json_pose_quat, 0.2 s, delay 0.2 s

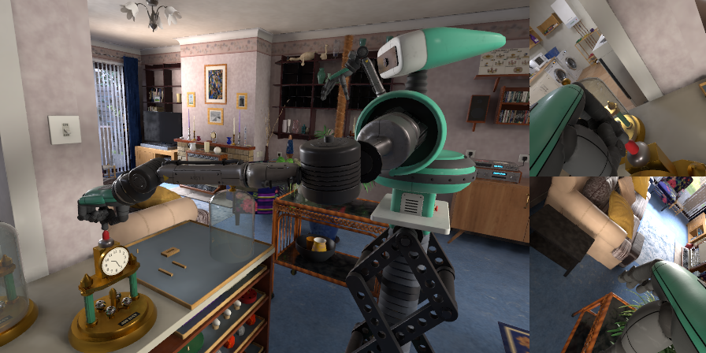R 379 -427 1402, -1 -1 -100, 100 -1 -1, 96, tips 15 -12 123, 21 106 124, 4 106 125, -13 107 122, -28 104 102. L 558 604 1061, 36 -2 -93, -92 -20 -35, 0, tips 21 -44 81, 17 -48 124, 6 -44 75, -10 -40 66, -22 -38 60. Base. Camera -65 957 1332, 49 -84 -22, -86 -51 4
{"right": {"position": [0.379, -0.427, 1.402], "rotation": [0.002, 0.711, 0.703, -0.005], "gripper": 0.096, "thumb": [0.015, -0.012, 0.123], "index": [0.021, 0.106, 0.124], "middle": [0.004, 0.106, 0.125], "ring": [-0.013, 0.107, 0.122], "little": [-0.028, 0.104, 0.102]}, "left": {"position": [0.558, 0.604, 1.061], "rotation": [0.106, -0.760, 0.624, -0.148], "gripper": 0.000, "thumb": [0.021, -0.044, 0.081], "index": [0.017, -0.048, 0.124], "middle": [0.006, -0.044, 0.075], "ring": [-0.010, -0.040, 0.066], "little": [-0.022, -0.038, 0.060]}, "base": [0.000, 0.000, 0.000]}

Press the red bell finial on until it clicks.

{"right": {"position": [0.380, -0.426, 1.402]}, "left": {"position": [0.558, 0.604, 1.076], "rotation": [0.105, -0.760, 0.625, -0.146], "thumb": [0.022, -0.044, 0.081], "index": [0.017, -0.047, 0.124], "middle": [0.006, -0.043, 0.074], "ring": [-0.010, -0.040, 0.067]}}
